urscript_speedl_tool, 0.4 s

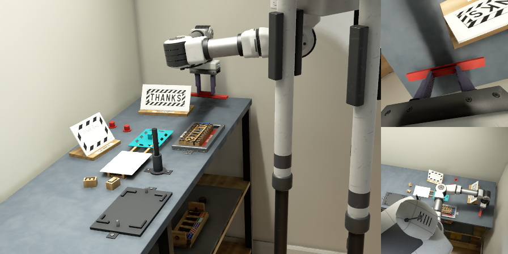R 22 617 1935, -1 100 0, -91 0 42, 49. Base. Camera 681, -2 37 93, 100 6 0

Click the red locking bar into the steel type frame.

speedl(in_tool([0.160, -0.197, -0.012, 0.01, 0.00, 1.01]), a=5)
rq_move(170)
set_base([0.000, 0.000, 0.000])
